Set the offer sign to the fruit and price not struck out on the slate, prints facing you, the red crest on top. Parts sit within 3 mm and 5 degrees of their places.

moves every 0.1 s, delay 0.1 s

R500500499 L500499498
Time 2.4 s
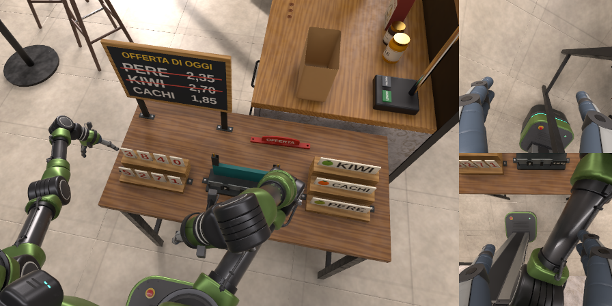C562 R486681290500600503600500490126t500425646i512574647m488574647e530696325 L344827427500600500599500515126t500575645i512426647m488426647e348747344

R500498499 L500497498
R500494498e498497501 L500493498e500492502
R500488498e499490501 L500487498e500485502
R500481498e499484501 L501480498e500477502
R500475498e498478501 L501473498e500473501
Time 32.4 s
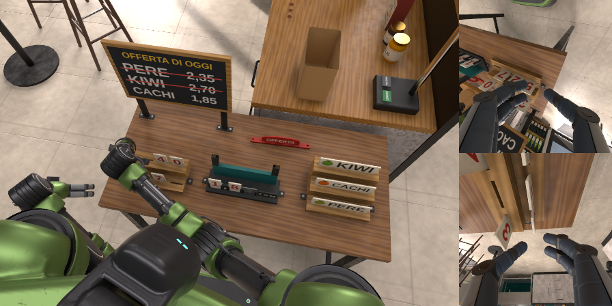C562 R401752373461591512480504402025t500478645i512521646m488521646e484713293 L378746346543584533410540518025t500522645i512479646m488479646e422738274

hold
hold
hold
hold
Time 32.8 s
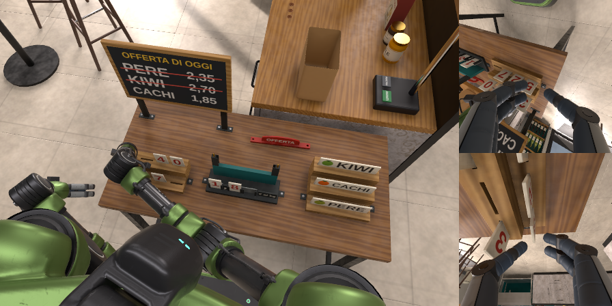C562 R401757373461591512480505402025t500478645i512521646m488521646e485713292 L378746346543584533410540518025t500522645i512479646m488479646e422738274

hold
R501510500501500500500t500505500i500496500m500496500
R501521500
R501526500t500505500i500496500m500496500
R501523499t500505500i500495500m500496500
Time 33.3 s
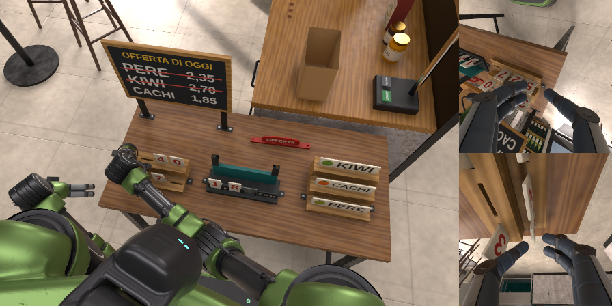C562 R401761373461591513480505402018t500483645i512518646m488518646e485713292 L378746346543584533410540518025t500522645i512479646m488479646e422738274

R501515499t500505500m500496500
Rt500505500i500495500m500496500
Rt500505500i500495500m500496500
Rt500505500i500495500m500496500
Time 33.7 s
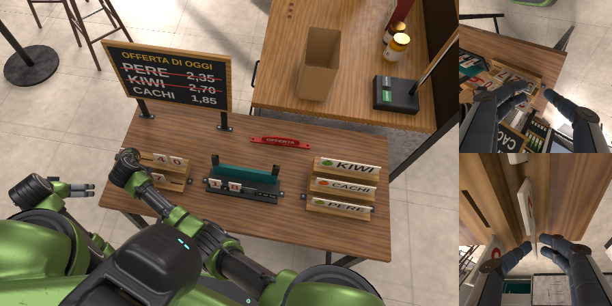C562 R401766373461591513480505402009t500488645i512513646m488514646e485713292 L378746347543584533410540518025t500522645i512479646m488479646e422738274

Rt500505500i500495500m500496500
Rt500501500i500499500m500496500
R501498499t500501499i500499499m500499500
R501496499t500514493i500489495m500491496
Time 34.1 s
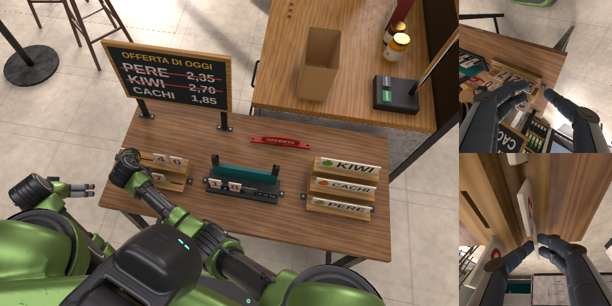C562 R401766373461591513480505402002t500491646i512510647m488511647e485713292 L378746346543584533410540518025t500522645i512479646m488479646e422738274

R501489499t500526485i500480490m500482491
R501480499t500532478i500473486m500475486
R501468499i500473485
R502458499m500475486
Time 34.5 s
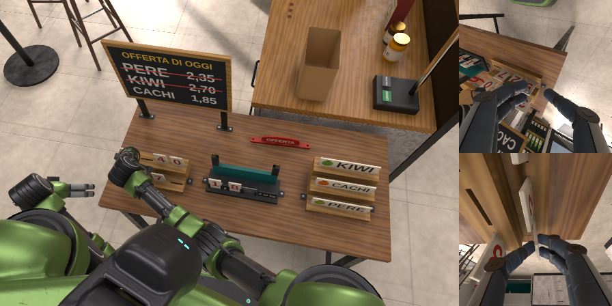C562 R401762373461591513480505402000t500494644i512509646m488510646e485713292 L378746347543584533410540518025t500522645i512479646m488479646e422738274

R507450498500499500500t500529480
R515447496
R533456494499499500500
R550469491498499500500
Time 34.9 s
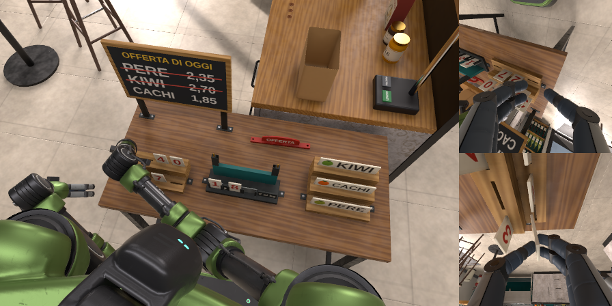C562 R403747373461591513481505402000t500494644i512509646m488510646e486715292 L378746346543584533410540518025t500522645i512479646m488479646e422738274

R563483489497499500500
R569491488497499500500
R572496488497499500500
R573498488497499500500
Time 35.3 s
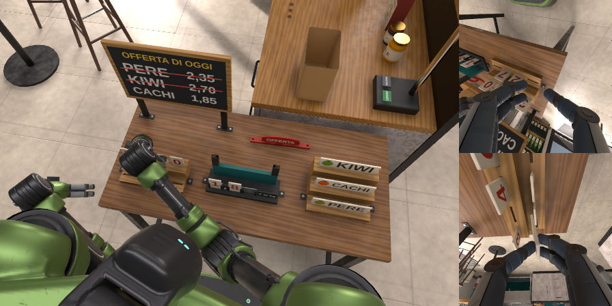C562 R423741370460591510482503402000t500494644i512509646m488510646e499723288 L378746346543584533410540518025t500522645i512479646m488479646e422738274

R573498488497499500500
R573498488497499500500 L502499500
R573498487497500500500 L511499505500504500500
R573497487497500500500 L523499512500508500500
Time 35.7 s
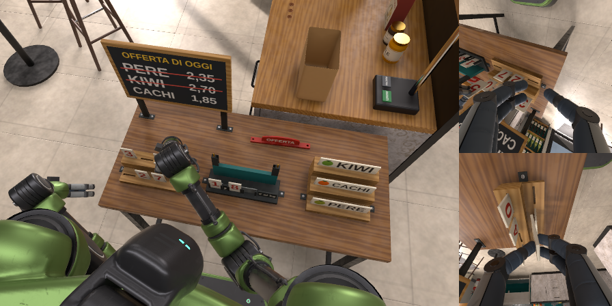C562 R446741366460591507483500402000t500494644i512509646m488510646e511730282 L378746347544584533410540518025t500522645i512479646m488479646e422738274

R573497488497499500500 L539499519500514500500
R573497488497499500500 L551499524500519500500
R573498488497499501500 L561499525500522500500
R573498488497499501500t500528481m500474485 L567499523501523500500
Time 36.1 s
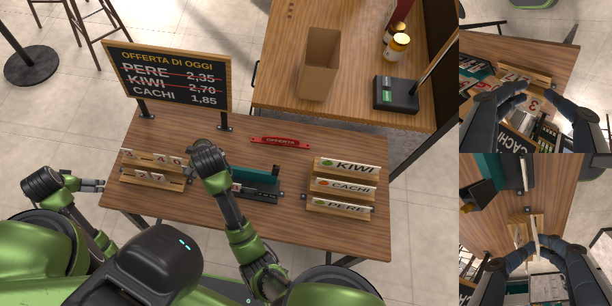C562 R469740363459591504483496402000t500494644i512509646m488510646e522734276 L390746353548584525414540531025t500522645i512479646m488479646e422738275

R572498488 L570499519501524500500
R572497488497499500500 L572499514501524500500
R572497487497499500500 L573499509500524499500
R571499488497499500500 L573499505500524499500
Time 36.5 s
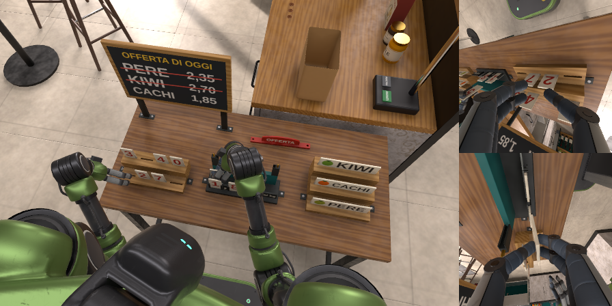C562 R490739359458591501484494401000t500494644i512509646m488510646e528736272 L410746359552584514423539551025t500522645i512479646m488479646e423738275

R563509489 L572499501500523499500
R551520491498500500500 L569499497500523499500
R533531494 L559499494500519499500
R517535496 L547500492500516499500
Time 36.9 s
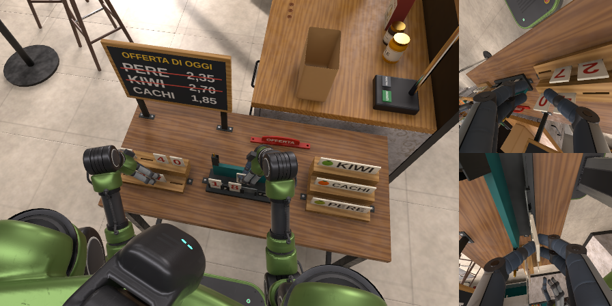C562 R511741356458591498485491402000t500494644i512509646m488510646e533737267 L433746359554584500439540569025t500522645i512479646m488479646e424738276

R506530498 L529500494
R501522499 L515500496
R500513499
R500507499
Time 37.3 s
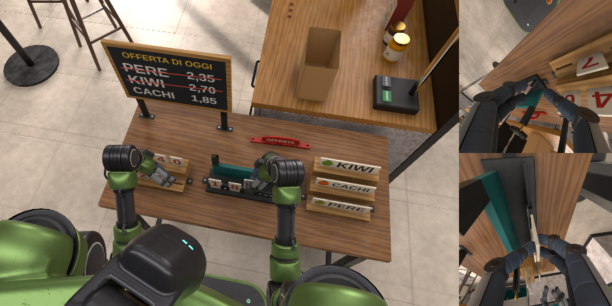C562 R515752355458591497485490402000t500494644i512509646m488510646e534738262 L445746357554584492449540576025t500522645i512479646m488479646e425738276

hold
hold
hold
hold
hold
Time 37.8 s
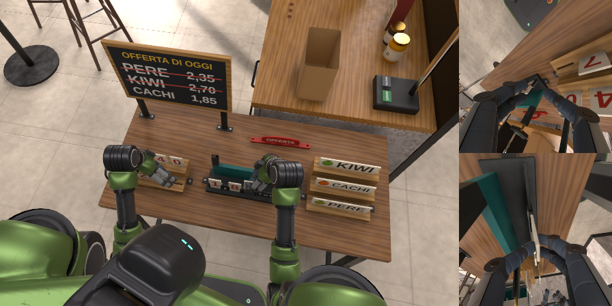C562 R515753355458591497485490402000t500494644i512509646m488510646e533738261 L445746357554584492449540576025t500522645i512479646m488479646e425738276

L499499499
R499499499
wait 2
Rt500528482i500473484
L500500499
hold
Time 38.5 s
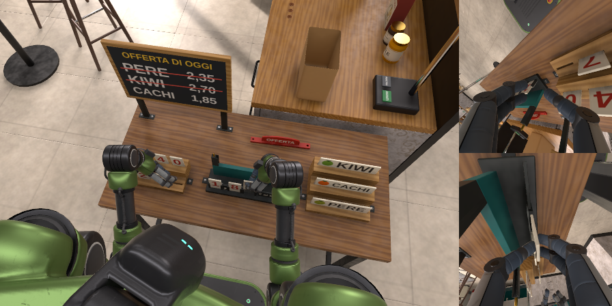C562 R515753355458591497485490402000t500494644i512509646m488510646e533738261 L445746357554584492449540576025t500522645i512479646m488479646e425738276

R500500500
R500501501
R501502501
R501503501500501501500
R501503500
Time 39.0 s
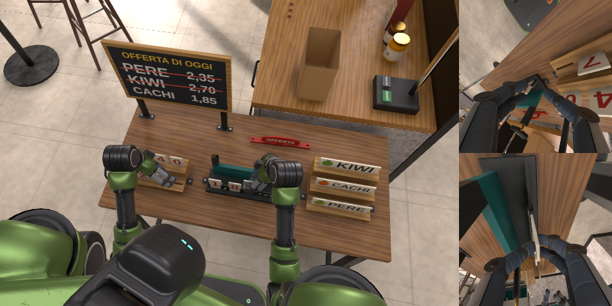C562 R515754356458591497485490402000t500494644i512509646m488510646e533738261 L445746357554584492449540576025t500522645i512479646m488479646e425738276

R500505499
R500508499500500500500
R500516499
R500523499
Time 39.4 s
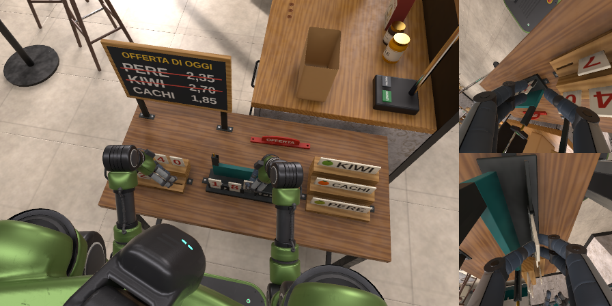C562 R515757356457590497484490402000t500494644i512509646m488510646e533738260 L445746357554584492449540576025t500522645i512479646m488479646e425738276

R500525499
R500522498
R500514499
R500507499
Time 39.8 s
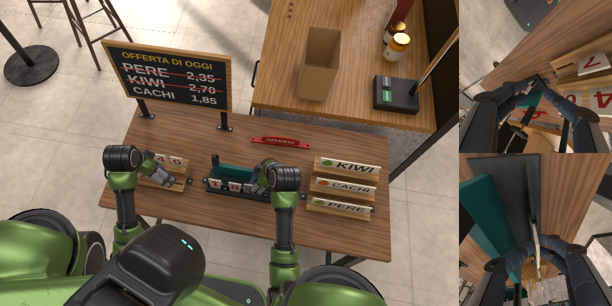C562 R515763356457590497484490402000t500494644i512509646m488510646e533738258 L445746357554584492449540576025t500522645i512479646m488479646e425738276

Rt500527483m500473484
hold
R500500499
hold
Rt500515492i500485493m500486493 L504496503502501501500
R500500499t500501500i500499500m500499500 L513489509504503502500
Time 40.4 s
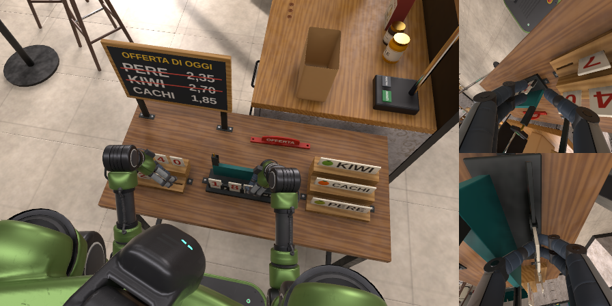C562 R515765356457590498484490402000t500494644i512509646m488509646e533738257 L445746357554584492449540576025t500522645i512479646m488479646e425738276

Rt500499500i500501500m500501500 L525480516506505502500
Rt500498500i500503500m500502500 L538470522509507503500
R500497499t500497499i500503499m500503499 L548464525510508502500
R500493499t500490500i500508500m500508500 L554459524511508502500
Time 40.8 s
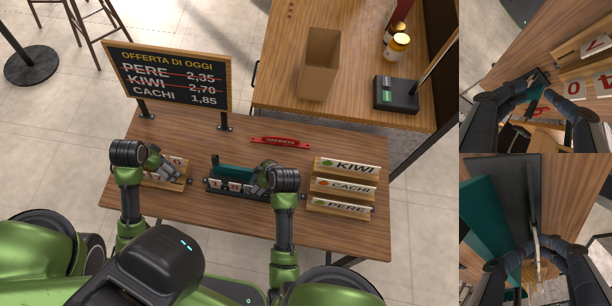C562 R515765356458591498484490402004t500491645i512512646m488512646e533738257 L453740363551586495453533582025t500522645i512479646m488479646e426737284

R500484499t500487500i500509500m500510500 L558457520512508501500
R500475499t500490501m500506501 L560456515512508500500
R499463496 L562457511511508499500
R498450491m500501500 L563458509510507498500
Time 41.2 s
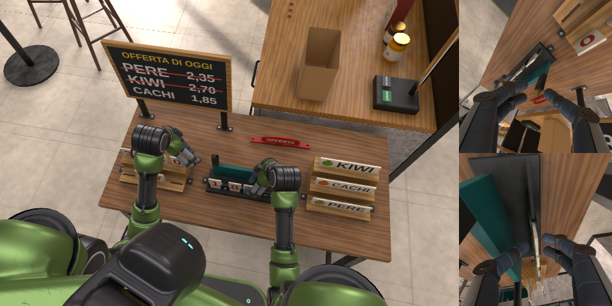C562 R515760356457590498484490402024t500479645i512520646m488520646e533738259 L472726370550587501460522589025t500522645i512479646m488479646e434735297

R503443484499502500500 L565462508510507497500
R513443479498507501500 L567466507509508497500
R530456479496514502500 L569472506508508498500
R548475483494522503500 L572478506507508498500
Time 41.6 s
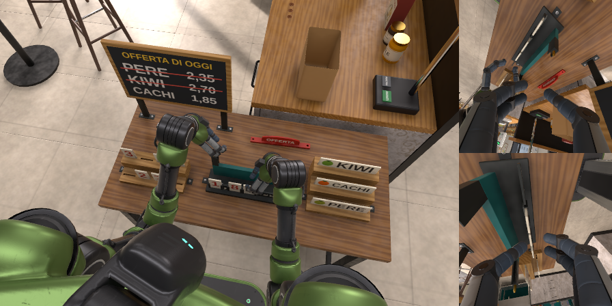C562 R517742351457590499480489403025t500478645i512521646m488521646e534738263 L493714373552585506468513594025t500522645i512479646m488479646e444730305

R562492486493527504500 L574488507506507499500
R569502487493530504500 L574499509505507500500
R570506485493532504500 L573508509504508502500
R570508482493532505500 L572515507503508502500
